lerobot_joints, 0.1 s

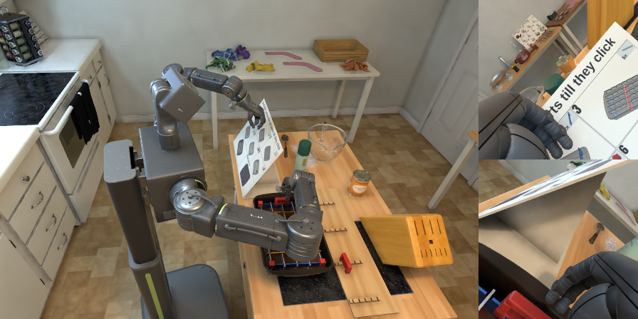R joints 93 41 -104 107 98 -41 -13, 478 -45 1006, -2 1 -100, 28 96 1, 20, tips 13 23 105, 20 56 105, 5 56 105, -8 34 55, -18 33 49. L joints 141 74 -124 130 89 -58 33, 443 228 1173, 5 -3 -100, -90 43 -6, 9, tips 13 -29 104, 20 -50 106, 5 -50 105, -8 -33 55, -18 -33 50. Torso joints 784. Base. Camera -1 -769 1894, 27 72 -64, 94 -33 3
{"right_j1.pos": 92.5, "right_j2.pos": 41.2, "right_j3.pos": -104.3, "right_j4.pos": 106.6, "right_j5.pos": 97.8, "right_j6.pos": -40.7, "right_j7.pos": -13.3, "right_grip.pos": 24, "right_thumb_x.pos": 12.7, "right_thumb_y.pos": 23.2, "right_thumb_z.pos": 104.6, "right_index_x.pos": 20.3, "right_index_y.pos": 55.6, "right_index_z.pos": 105.4, "right_middle_x.pos": 5.2, "right_middle_y.pos": 55.5, "right_middle_z.pos": 105.4, "right_ring_x.pos": -8.3, "right_ring_y.pos": 33.9, "right_ring_z.pos": 55.4, "right_little_x.pos": -18.1, "right_little_y.pos": 33.4, "right_little_z.pos": 49.0, "left_j1.pos": 140.7, "left_j2.pos": 74.3, "left_j3.pos": -123.9, "left_j4.pos": 130.3, "left_j5.pos": 88.9, "left_j6.pos": -58.0, "left_j7.pos": 32.7, "left_grip.pos": 11, "left_thumb_x.pos": 13.0, "left_thumb_y.pos": -28.6, "left_thumb_z.pos": 103.9, "left_index_x.pos": 19.6, "left_index_y.pos": -50.3, "left_index_z.pos": 105.5, "left_middle_x.pos": 5.2, "left_middle_y.pos": -50.0, "left_middle_z.pos": 105.3, "left_ring_x.pos": -8.0, "left_ring_y.pos": -33.4, "left_ring_z.pos": 55.0, "left_little_x.pos": -18.0, "left_little_y.pos": -33.0, "left_little_z.pos": 50.0, "t1.pos": 783.6, "forward.pos": 0.0, "left.pos": 0.0, "turn_left.pos": 0.0}

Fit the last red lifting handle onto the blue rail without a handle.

{"right_j1.pos": 95.7, "right_j2.pos": 46.4, "right_j3.pos": -105.5, "right_j4.pos": 109.1, "right_j5.pos": 95.0, "right_j6.pos": -40.9, "right_j7.pos": -5.3, "right_grip.pos": 24, "right_thumb_x.pos": 12.0, "right_thumb_y.pos": 23.3, "right_thumb_z.pos": 104.6, "right_index_x.pos": 20.3, "right_index_y.pos": 55.9, "right_index_z.pos": 105.5, "right_middle_x.pos": 5.1, "right_middle_y.pos": 54.9, "right_middle_z.pos": 105.4, "right_ring_x.pos": -8.3, "right_ring_y.pos": 33.9, "right_ring_z.pos": 55.1, "right_little_x.pos": -18.3, "right_little_y.pos": 33.4, "right_little_z.pos": 48.8, "left_j1.pos": 140.6, "left_j2.pos": 74.3, "left_j3.pos": -123.9, "left_j4.pos": 130.3, "left_j5.pos": 88.8, "left_j6.pos": -58.0, "left_j7.pos": 32.8, "left_grip.pos": 11, "left_thumb_x.pos": 13.2, "left_thumb_y.pos": -27.9, "left_thumb_z.pos": 103.9, "left_index_x.pos": 19.6, "left_index_y.pos": -50.3, "left_index_z.pos": 105.5, "left_middle_x.pos": 5.3, "left_middle_y.pos": -50.4, "left_middle_z.pos": 105.3, "left_ring_x.pos": -8.0, "left_ring_y.pos": -33.6, "left_ring_z.pos": 55.1, "left_little_x.pos": -17.8, "left_little_y.pos": -33.1, "left_little_z.pos": 49.3, "t1.pos": 783.6, "forward.pos": 0.0, "left.pos": -0.1, "turn_left.pos": 0.0}
